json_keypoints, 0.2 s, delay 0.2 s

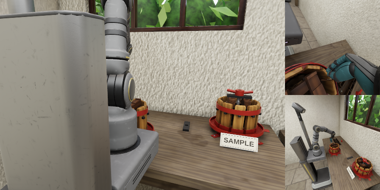R 350 192 218, 7 -21 -98, -33 92 -22, 0, tips 13 38 103, 21 44 106, 4 41 105. Base. Camera -388 -269 444, 89 37 -26, 38 -93 0
{"arm": {"points": [341.5, 216.9, 334.6, 353.0, 182.5, 219.8, 346.4, 200.9, 215.4], "thumb": [13.4, 38.1, 102.9], "index": [20.8, 44.5, 105.8], "middle": [4.4, 40.8, 105.2]}, "base": [0.0, 0.0, 0.000]}

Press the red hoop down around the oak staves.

{"arm": {"points": [310.5, 217.7, 311.8, 329.2, 193.1, 195.4, 317.1, 208.6, 191.9], "thumb": [12.7, 38.9, 102.5], "index": [20.4, 42.8, 105.3], "middle": [4.5, 41.1, 105.3]}, "base": [-0.1, -0.1, 0.000]}
